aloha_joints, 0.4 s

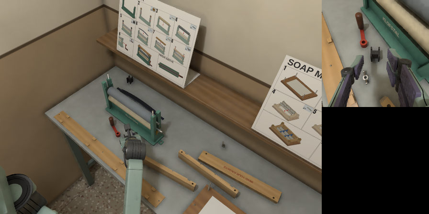R joints 61 69 -69 121 -82 73 -20, 681 134 895, 18 72 -67, 97 -24 0, 44. Torso joints 594. Base. Camera 440 -553 1911, 34 57 -75, 84 -54 -2
[1.059, 1.200, -1.202, 2.111, -1.431, 1.279, -0.356, 0.37, 0.594, 0.000, 0.000, 0.000]

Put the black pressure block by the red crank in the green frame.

[0.998, 1.151, -1.281, 2.095, -1.547, 1.229, -0.335, 0.34, 0.594, 0.000, 0.000, 0.000]
